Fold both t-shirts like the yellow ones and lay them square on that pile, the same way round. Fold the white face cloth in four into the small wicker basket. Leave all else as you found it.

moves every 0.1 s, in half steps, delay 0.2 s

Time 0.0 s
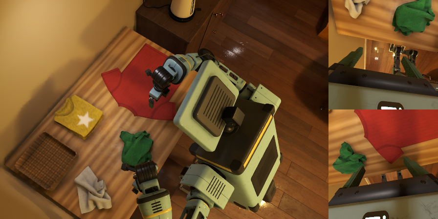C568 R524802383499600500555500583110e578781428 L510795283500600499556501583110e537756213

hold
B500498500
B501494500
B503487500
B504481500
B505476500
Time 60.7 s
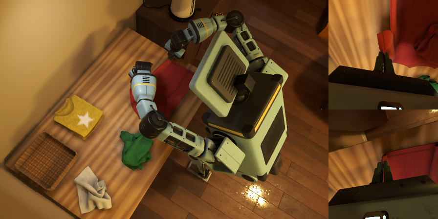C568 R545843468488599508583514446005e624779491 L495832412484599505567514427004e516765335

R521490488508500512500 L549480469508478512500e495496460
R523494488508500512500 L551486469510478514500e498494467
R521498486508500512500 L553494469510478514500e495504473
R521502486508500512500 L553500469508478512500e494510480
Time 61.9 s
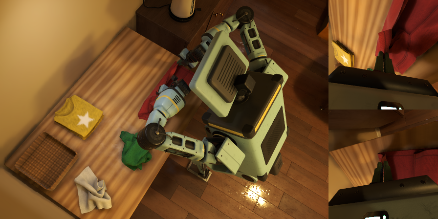C568 R558843460461589525574546451005e636776495 L525831392453588509583547469004e514764323

R509516494506500509500 L523532484506484509500e505504536
R507514495506500509500 L521530488507486507500
R507514495505500507500 L516528491505486507500
R507512497505500507500 L514526492505488507500
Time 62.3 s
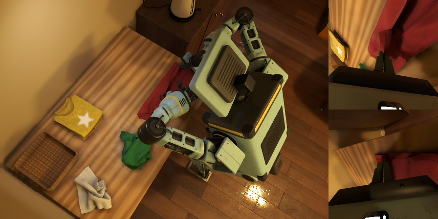C568 R560846458455584530570554454005e636778496 L531838388446584507582555482004e515765330

R504510499503498507500 L511524494505490507500
R502510498503498507500 L509520496503492505500
R502510498503500505500 L507518497503492505500
hold
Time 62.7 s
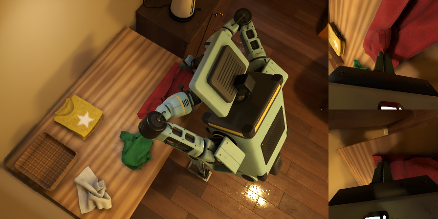C568 R561849458450581532568559456005e636781496 L534844386440580505580560492004e516768337

hold
L500500500
hold
R500500500
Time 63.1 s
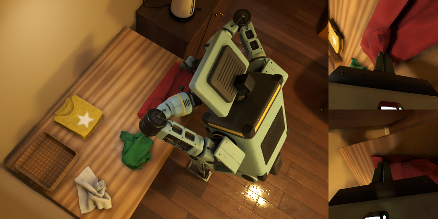C568 R562850458449579533566561457005e636782497 L535846385439579503579562496004e516770340

hold
R502502498 L502502498
L506506499
hold
R502500500500500500505 L504502501500500500505
hold
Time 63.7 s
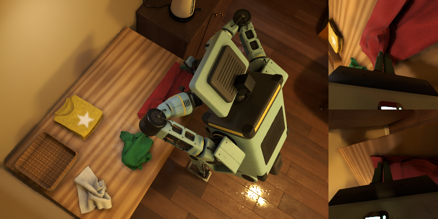C568 R562850457449579533566561457005e636782497 L536847385439579503579561496004e516770340

R500496500500500500511 L500498500500500500511
L500496500
R500496500 L500496500
hold
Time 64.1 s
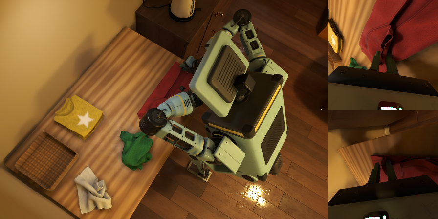C568 R562850457449579533566561457018e636782497 L536847385439579503579561496018e516770341

R500498498
R505500495497500495500e498492498 L506500499499500496500
R510500492495500493500e500486498 L513498498500500490500
R516498491494500491500 L520498500500500488500
